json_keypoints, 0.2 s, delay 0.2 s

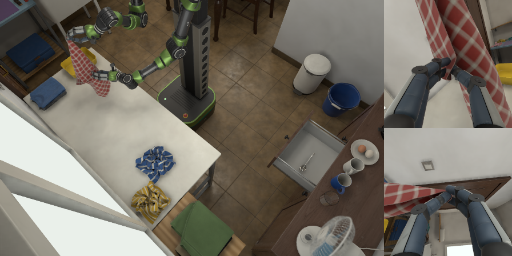R 609 -174 816, 87 -50 3, -3 2 100, 0, tips 0 -2 145, 12 4 147, -12 3 146. L 609 -140 534, 69 -70 19, -56 -68 -48, 0, tips 0 5 146, 12 -3 147, -12 -3 147. Base. Camera 883 993 1827, -29 -31 -91, -68 73 -3
{"right": {"points": [505.2, -113.8, 811.9, 609.5, -173.7, 805.6, 609.0, -173.4, 825.6], "thumb": [0.0, -2.4, 144.9], "index": [11.5, 4.0, 147.4], "middle": [-11.5, 3.1, 146.4]}, "left": {"points": [526.7, -55.7, 511.5, 603.4, -146.8, 529.2, 614.7, -133.3, 538.7], "thumb": [0.0, 5.5, 145.9], "index": [11.5, -3.4, 147.0], "middle": [-11.5, -3.1, 147.1]}, "base": [0.0, 0.0, 0.000]}

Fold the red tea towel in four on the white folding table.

{"right": {"points": [505.3, -113.8, 812.1, 609.5, -173.8, 805.8, 609.0, -173.5, 825.8], "thumb": [0.0, 23.5, 128.3], "index": [11.5, -18.3, 134.8], "middle": [-11.5, -17.5, 135.2]}, "left": {"points": [526.6, -55.6, 511.4, 603.3, -146.7, 529.0, 614.6, -133.2, 538.5], "thumb": [0.0, -21.3, 128.8], "index": [11.5, 18.5, 134.7], "middle": [-11.5, 19.5, 134.9]}}
